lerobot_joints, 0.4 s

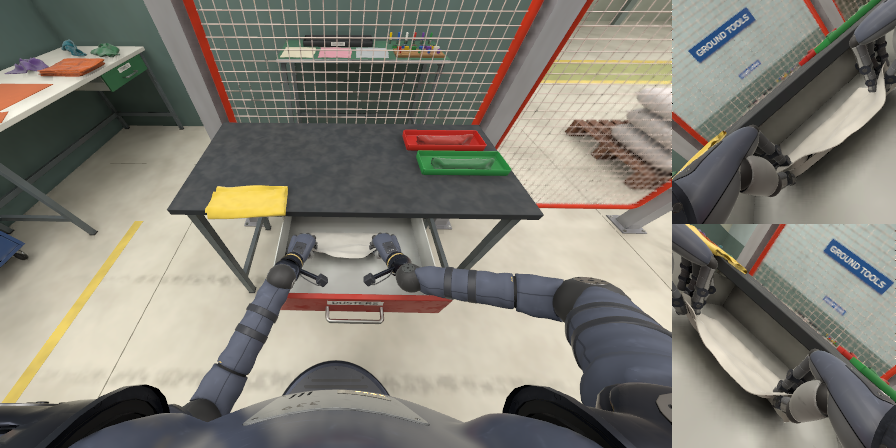R joints 45 42 -94 97 -29 -45 103, 542 -131 761, 42 11 -90, 87 23 44, 0, tips 16 37 125, 21 50 125, 2 46 125, -12 47 122, -28 49 110. L joints -2 5 -20 96 -5 -30 11, 540 80 762, 43 -12 -90, -87 23 -44, 0, tips 15 -36 126, 21 -52 126, 4 -52 126, -13 -47 122, -28 -49 109. Torso joints 727. Base. Head 0 52. Camera 125 0 1431, 62 0 -79, 0 -100 0
{"right_j1.pos": 45.3, "right_j2.pos": 42.4, "right_j3.pos": -94.4, "right_j4.pos": 97.2, "right_j5.pos": -28.6, "right_j6.pos": -45.4, "right_j7.pos": 102.5, "right_grip.pos": 0, "right_thumb_x.pos": 15.6, "right_thumb_y.pos": 37.4, "right_thumb_z.pos": 124.9, "right_index_x.pos": 21.4, "right_index_y.pos": 49.7, "right_index_z.pos": 125.5, "right_middle_x.pos": 2.4, "right_middle_y.pos": 46.4, "right_middle_z.pos": 125.1, "right_ring_x.pos": -12.4, "right_ring_y.pos": 47.0, "right_ring_z.pos": 121.7, "right_little_x.pos": -27.6, "right_little_y.pos": 49.3, "right_little_z.pos": 109.6, "left_j1.pos": -1.6, "left_j2.pos": 5.3, "left_j3.pos": -20.1, "left_j4.pos": 95.8, "left_j5.pos": -5.5, "left_j6.pos": -29.7, "left_j7.pos": 11.1, "left_grip.pos": 0, "left_thumb_x.pos": 15.0, "left_thumb_y.pos": -36.3, "left_thumb_z.pos": 125.9, "left_index_x.pos": 21.2, "left_index_y.pos": -51.7, "left_index_z.pos": 126.1, "left_middle_x.pos": 4.4, "left_middle_y.pos": -51.8, "left_middle_z.pos": 126.1, "left_ring_x.pos": -12.5, "left_ring_y.pos": -46.6, "left_ring_z.pos": 122.0, "left_little_x.pos": -27.8, "left_little_y.pos": -49.2, "left_little_z.pos": 109.4, "t1.pos": 726.6, "forward.pos": 0.0, "left.pos": 0.0, "turn_left.pos": 0.0, "pan.pos": 0.0, "tilt.pos": 51.9}

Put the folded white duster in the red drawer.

{"right_j1.pos": 46.0, "right_j2.pos": 42.3, "right_j3.pos": -96.2, "right_j4.pos": 98.1, "right_j5.pos": -23.0, "right_j6.pos": -46.1, "right_j7.pos": 99.3, "right_grip.pos": 0, "right_thumb_x.pos": 20.0, "right_thumb_y.pos": 74.7, "right_thumb_z.pos": 105.6, "right_index_x.pos": 18.5, "right_index_y.pos": 28.5, "right_index_z.pos": 115.3, "right_middle_x.pos": 5.6, "right_middle_y.pos": 36.9, "right_middle_z.pos": 119.3, "right_ring_x.pos": -12.4, "right_ring_y.pos": 47.3, "right_ring_z.pos": 121.7, "right_little_x.pos": -27.6, "right_little_y.pos": 49.6, "right_little_z.pos": 109.6, "left_j1.pos": -1.2, "left_j2.pos": 8.1, "left_j3.pos": -23.8, "left_j4.pos": 96.5, "left_j5.pos": -7.5, "left_j6.pos": -34.5, "left_j7.pos": 16.7, "left_grip.pos": 0, "left_thumb_x.pos": 20.2, "left_thumb_y.pos": -77.9, "left_thumb_z.pos": 104.5, "left_index_x.pos": 18.7, "left_index_y.pos": -28.5, "left_index_z.pos": 115.3, "left_middle_x.pos": 4.5, "left_middle_y.pos": -40.0, "left_middle_z.pos": 119.6, "left_ring_x.pos": -12.5, "left_ring_y.pos": -46.5, "left_ring_z.pos": 122.0, "left_little_x.pos": -27.7, "left_little_y.pos": -49.9, "left_little_z.pos": 109.4, "t1.pos": 725.8, "forward.pos": 0.0, "left.pos": 0.0, "turn_left.pos": 0.0, "pan.pos": 0.0, "tilt.pos": 51.9}
